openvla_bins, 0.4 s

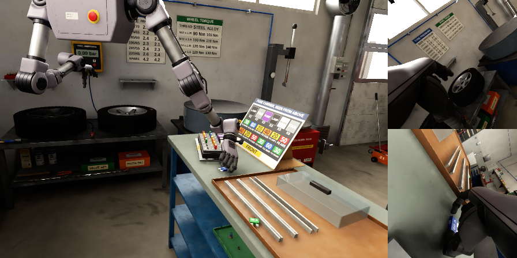R 139 189 1137, -44 89 7, 25 20 -95, 21, tips 14 22 108, 23 71 109, 5 43 74, -11 40 66, -27 38 60. L -636 -297 1519, -5 70 72, -27 68 -68, 96, tips 15 12 123, 26 -105 124, 5 -106 125, -16 -106 122, -40 -102 103. Base. Camera 508, 5 -95 -29

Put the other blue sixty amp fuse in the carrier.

128 128 128 128 128 128 35 128 127 128 128 125 128 128 128 128 128 128 128 128 128 128 128 128 128 128 128 128 255 128 128 128 128 128 128 128 128 128 128 128 128 128 128 128 128 128 128
